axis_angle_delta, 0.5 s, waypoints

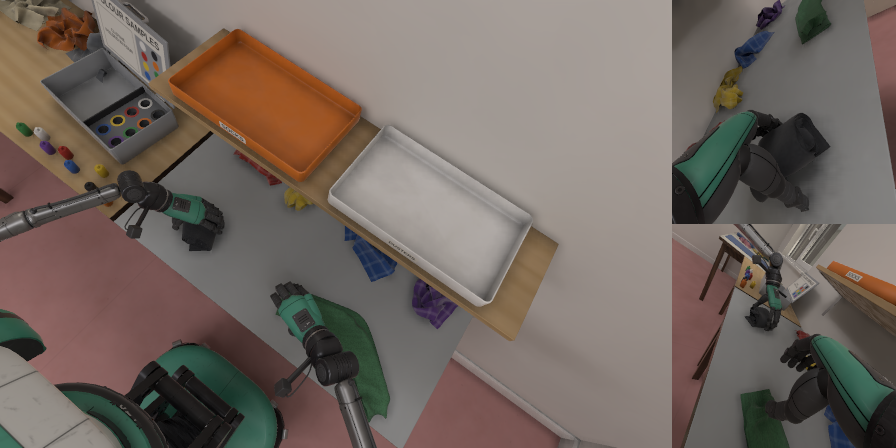R 430 -75 123, 12 32 -94, 32 88 34, 60, tips 15 9 124, 21 84 125, 4 85 125, -13 85 122, -28 86 110. L 473 273 17, 0 0 -100, -57 82 0, 96, tips 15 12 123, 21 -106 124, 4 -106 126, -13 -107 122, -28 -104 102. Base. Camera 322 -179 978, 38 15 -91, 58 -81 11

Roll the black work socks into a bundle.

right gripper: 6.0; thumb: 0.0 0.0 0.0; index: 0.0 0.0 0.0; middle: 0.0 0.0 0.0; ring: 0.0 0.0 0.0; little: 0.0 0.0 0.0
left position: 0.0 0.0 -0.3; thumb: 0.0 -0.1 0.0; index: 0.0 0.0 0.0; middle: 0.0 0.0 0.0; ring: 0.0 0.1 0.0; little: 0.0 0.0 0.0
base: 0.0 0.0 0.0
